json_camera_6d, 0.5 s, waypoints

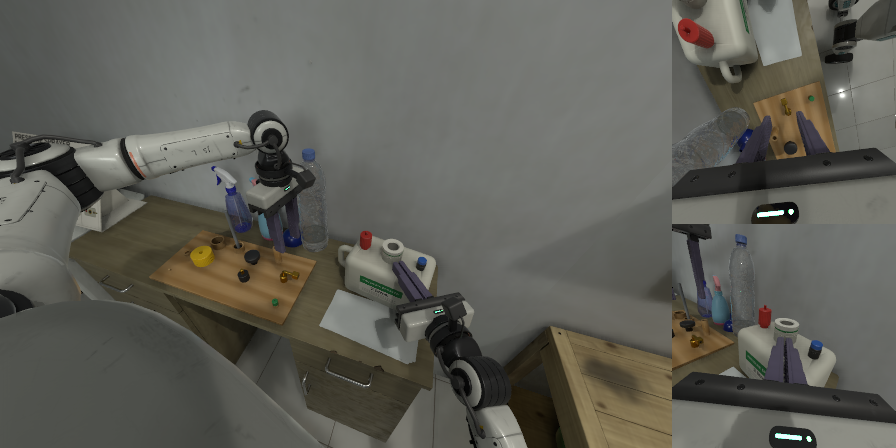R 148 103 576, -22 -47 85, 97 -14 17, 3. L -117 38 598, 1 77 64, -49 56 -67, 46. Base. Head 36 40. Camera 593, 0 -77 -64
{"right": {"position": [0.148, 0.103, 0.576], "rotation": [-0.040, -0.869, -0.493, 0.975, -0.143, 0.172], "gripper": 0.003}, "left": {"position": [-0.117, 0.038, 0.598], "rotation": [0.873, 0.309, -0.377, -0.487, 0.564, -0.667], "gripper": 0.046}, "base": [0.000, 0.000, 0.000], "head": [0.620, 0.699]}

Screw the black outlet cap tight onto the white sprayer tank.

{"right": {"position": [0.148, 0.113, 0.584], "rotation": [-0.042, -0.872, -0.488, 0.975, -0.143, 0.172], "gripper": 0.007}, "left": {"position": [-0.225, 0.087, 0.653], "rotation": [0.964, -0.170, 0.203, 0.265, 0.620, -0.739], "gripper": 0.046}, "base": [0.000, 0.000, 0.000], "head": [0.618, 0.699]}
